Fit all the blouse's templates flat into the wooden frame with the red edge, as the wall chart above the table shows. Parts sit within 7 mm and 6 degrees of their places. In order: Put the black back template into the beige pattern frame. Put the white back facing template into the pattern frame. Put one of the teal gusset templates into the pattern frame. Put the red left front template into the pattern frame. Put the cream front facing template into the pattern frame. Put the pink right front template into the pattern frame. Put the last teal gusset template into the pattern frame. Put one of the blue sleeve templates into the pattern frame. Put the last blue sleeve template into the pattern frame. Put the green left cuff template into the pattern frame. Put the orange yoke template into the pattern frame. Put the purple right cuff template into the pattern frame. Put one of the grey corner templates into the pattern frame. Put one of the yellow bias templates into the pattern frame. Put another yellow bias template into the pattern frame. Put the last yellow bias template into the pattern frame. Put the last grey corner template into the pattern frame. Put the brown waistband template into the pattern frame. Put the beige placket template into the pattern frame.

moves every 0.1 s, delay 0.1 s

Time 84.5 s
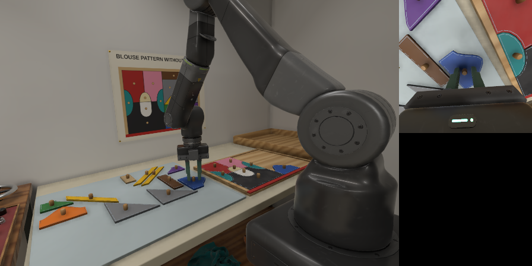C510 R491580431500600500599500511028e508440390

hold
hold
R500499500500500500472
hold
hold
hold
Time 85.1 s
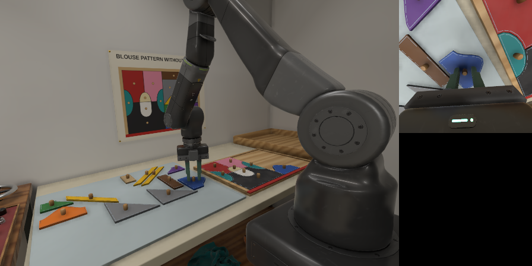C510 R491580431500600500599500511025e508440390

hold
hold
R501493499
R501482499
R506476501500498501500
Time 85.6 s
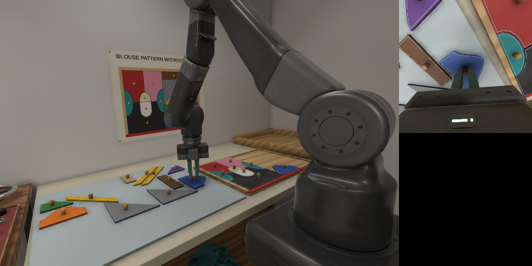C510 R491575431500600500599500511012e509438388

R514478504500494500500
R525484509500490500500
R536488513500487500500
R547493516500483500500
R555496520500479500500
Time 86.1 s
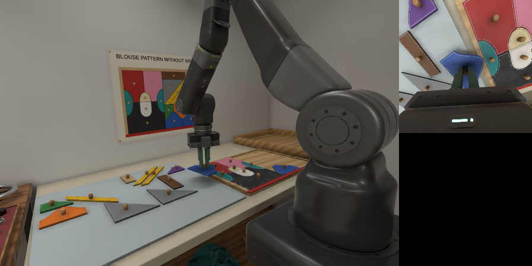C510 R507569436499600500595501531012e521432388

R560499521500477499500
R561500521500476499500
R561500522501476499500
R561499522501476500500
R561499522500476500500
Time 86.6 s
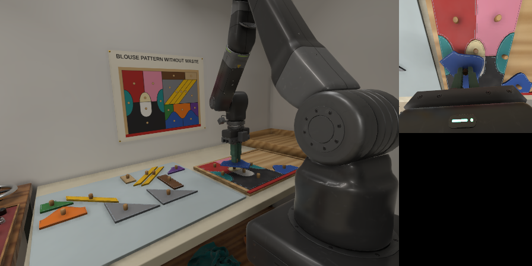C510 R539569447499600500572501569012e539432397

R561500522500476499500
R561500522501476499500
R561499521501476499500
R561499521501476499500
R560500521500476499500
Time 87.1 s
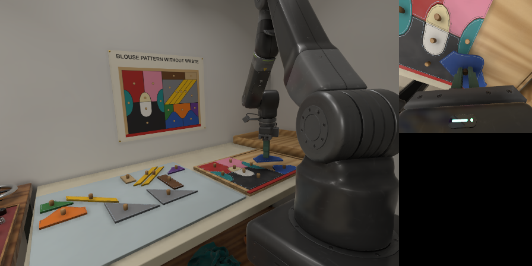C510 R572569458499600500535500594012e558435405

R559499521500477499500
R556499520501478499500
R549502517501481500500
R540507513500484500500
R529510510500488499500
